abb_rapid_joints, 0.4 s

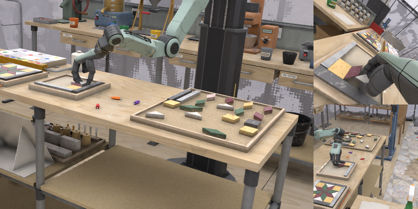R joints 3 31 77 -36 -92 64, 716 -148 38, 2 -3 -100, 29 -96 4, 26, tips 19 33 148, 31 79 150, 8 78 150, -14 51 68. Torso joints 664. Base. Camera 1836 1290 535, -71 -63 -31, -68 73 8
MoveAbsJ [2.8,31.1,77.4,-36.4,-92.2,63.6], vmax, fine, tool0;
g_MoveTo 25.9;
Set_thumb [19.4,33.2,148.3];
Set_index [30.7,78.6,149.8];
Set_middle [7.7,77.9,149.7];
Set_ring [-13.6,50.6,68.4];
Set_torso [664.2];
Set_base [0.0,0.0,0.0];

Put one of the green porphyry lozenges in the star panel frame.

g_MoveTo 30.6;
Set_thumb [19.4,31.1,148.3];
Set_index [30.9,80.3,149.8];
Set_middle [7.7,81.5,149.6];
Set_ring [-13.6,49.6,72.9];
